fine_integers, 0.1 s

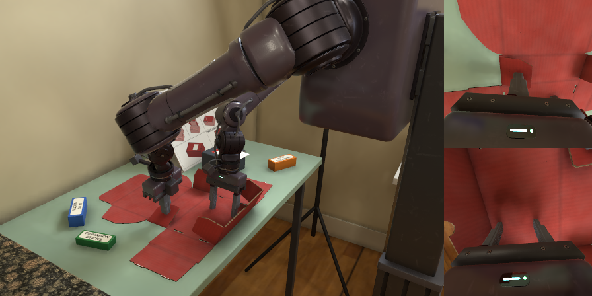R 412 -56 16, 0 14 -99, 100 2 0, 66. L 524 70 35, 9 -16 -98, 1 -99 16, 0. Base. Camera -168 759 632, 54 -75 -39, -81 -59 1
41181,-5596,1589,-21351,-21682,-1482,6587,52438,7008,3536,29756,262,1297,0,0,0,0

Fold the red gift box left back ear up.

40717,-5608,625,-21318,-21657,-1479,6611,52367,8309,5150,30431,-1827,1261,4,-1,-8,-4
